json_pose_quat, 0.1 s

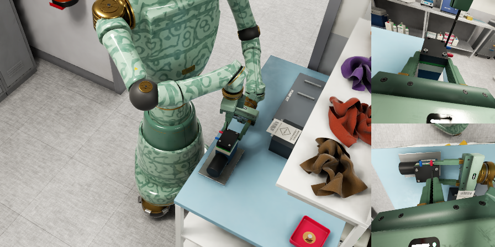R 409 -8 202, 0 1 -100, -60 80 1, 3. L 414 15 100, 45 -87 -19, -89 -45 -1, 56. Base. Camera 1084 -664 1296, -52 36 -77, 56 83 1
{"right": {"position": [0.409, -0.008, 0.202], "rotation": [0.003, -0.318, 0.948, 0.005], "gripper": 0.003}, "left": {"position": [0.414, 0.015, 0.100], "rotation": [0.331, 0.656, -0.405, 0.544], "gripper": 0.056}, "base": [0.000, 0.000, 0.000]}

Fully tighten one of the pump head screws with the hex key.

{"right": {"position": [0.411, -0.016, 0.202], "rotation": [0.004, -0.541, 0.841, 0.002], "gripper": 0.000}, "left": {"position": [0.414, 0.014, 0.100], "rotation": [0.330, 0.657, -0.404, 0.544], "gripper": 0.045}}
